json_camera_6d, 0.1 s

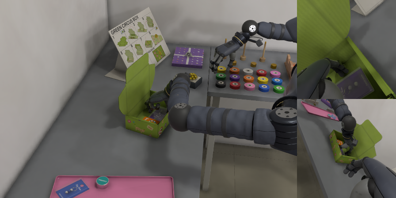R 335 -136 1698, -17 84 51, -89 9 -45, 62, tips 15 8 124, 24 85 126, 7 86 126, -10 40 67, -21 39 60. L 49 60 1667, -1 84 54, 88 26 -40, 72, tips 15 -4 124, 23 -92 125, 6 -91 125, -10 -41 61, -22 -39 57. Base. Camera 962, 1 -84 -54
{"right": {"position": [0.335, -0.136, 1.698], "rotation": [0.425, 0.531, -0.733, -0.888, 0.089, -0.451], "gripper": 0.062, "thumb": [0.015, 0.008, 0.124], "index": [0.024, 0.085, 0.126], "middle": [0.007, 0.086, 0.126], "ring": [-0.010, 0.040, 0.067], "little": [-0.021, 0.039, 0.060]}, "left": {"position": [0.049, 0.060, 1.667], "rotation": [0.474, -0.471, 0.744, 0.881, 0.259, -0.396], "gripper": 0.072, "thumb": [0.015, -0.004, 0.124], "index": [0.023, -0.092, 0.125], "middle": [0.006, -0.091, 0.125], "ring": [-0.010, -0.041, 0.061], "little": [-0.022, -0.039, 0.057]}, "base": [0.000, 0.000, 0.000]}

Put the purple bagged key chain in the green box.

{"right": {"position": [0.335, -0.136, 1.698], "rotation": [0.425, 0.531, -0.733, -0.888, 0.089, -0.451], "gripper": 0.063, "thumb": [0.015, 0.008, 0.124], "index": [0.024, 0.086, 0.126], "middle": [0.006, 0.085, 0.126], "ring": [-0.009, 0.040, 0.067], "little": [-0.021, 0.039, 0.060]}, "left": {"position": [0.049, 0.049, 1.661], "rotation": [0.474, -0.471, 0.744, 0.881, 0.256, -0.398], "gripper": 0.072, "thumb": [0.015, -0.004, 0.124], "index": [0.024, -0.089, 0.125], "middle": [0.006, -0.093, 0.126], "ring": [-0.010, -0.041, 0.064], "little": [-0.022, -0.040, 0.059]}, "base": [0.000, 0.000, 0.000]}
